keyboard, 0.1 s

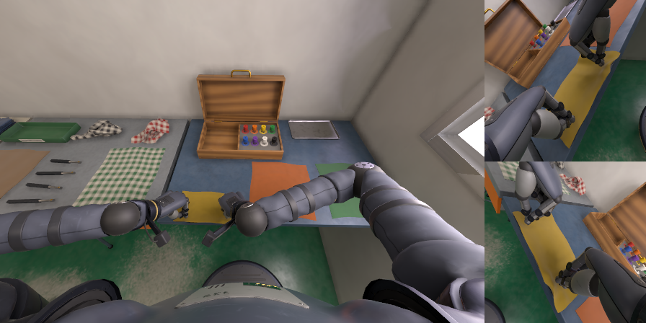R -45 563 207, 0 100 0, -51 0 86, 0, tips 16 49 124, 25 48 125, 6 47 125, -10 42 57, -22 41 52. L -204 558 207, 0 100 0, -54 0 -84, 0, tips 15 -47 122, 24 -46 124, 5 -47 124, -10 -43 57, -22 -41 52. Base. Head 0 52. Camera 593, 0 78 62, 100 0 0

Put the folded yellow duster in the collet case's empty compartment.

R> d5 r8 w3 L> d4 r6 w3 e2 thumb -2 21 9 index 3 -16 5 middle 1 -16 5 ring 0 2 2 little 0 0 2
